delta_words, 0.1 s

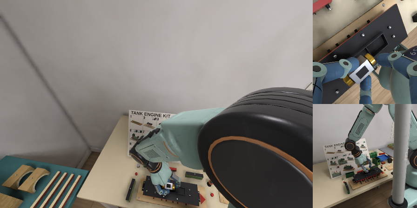R 59 601 170, 42 90 -16, 27 -29 -92, 30, tips 0 -18 145, 25 14 147, -19 12 150. Base. Camera 716, 0 63 78, 100 0 0

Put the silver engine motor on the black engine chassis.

R down 1 tipnear 1 close 15t500504499i500500500m505495499 B500500500
